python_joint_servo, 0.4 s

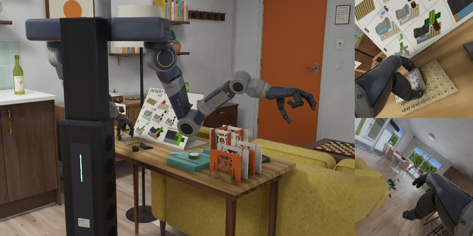R joints 52 29 51 109 2 -58 -25, 79 -728 282, 0 -57 -82, 0 -82 57, 78, tips 15 0 124, 24 93 125, 6 93 125, -10 40 66, -22 39 59. L joints -30 17 38 83 12 -67 -38, 521 141 25, -1 -2 -100, -89 45 0, 58, tips 15 -9 124, 24 -82 125, 6 -82 124, -10 -43 56, -22 -41 51. Torso joints 630. Base. Camera -1266 -660 523, 94 27 -20, 27 -96 0
right.servo_j([0.913, 0.504, 0.891, 1.899, 0.037, -1.015, -0.435])
right.gripper.move(0.078)
right.move_thumb(0.015, 0.000, 0.124)
right.move_index(0.024, 0.093, 0.125)
right.move_middle(0.006, 0.093, 0.125)
right.move_ring(-0.010, 0.040, 0.066)
right.move_little(-0.022, 0.039, 0.059)
left.servo_j([-0.525, 0.291, 0.670, 1.456, 0.218, -1.169, -0.662])
left.gripper.move(0.058)
left.move_thumb(0.015, -0.009, 0.124)
left.move_index(0.024, -0.082, 0.125)
left.move_middle(0.006, -0.082, 0.124)
left.move_ring(-0.010, -0.043, 0.056)
left.move_little(-0.022, -0.041, 0.051)
torso.move(0.630)
base.move(0.000, 0.000, 0.000)

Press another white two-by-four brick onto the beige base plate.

right.servo_j([0.914, 0.505, 0.891, 1.901, 0.038, -1.016, -0.436])
right.move_ring(-0.010, 0.041, 0.065)
right.move_little(-0.021, 0.039, 0.059)
left.servo_j([-0.524, 0.288, 0.669, 1.459, 0.219, -1.175, -0.663])
left.move_thumb(0.015, -0.008, 0.124)
left.move_index(0.024, -0.084, 0.125)
left.move_middle(0.006, -0.084, 0.125)
left.move_ring(-0.010, -0.043, 0.055)
left.move_little(-0.021, -0.041, 0.052)
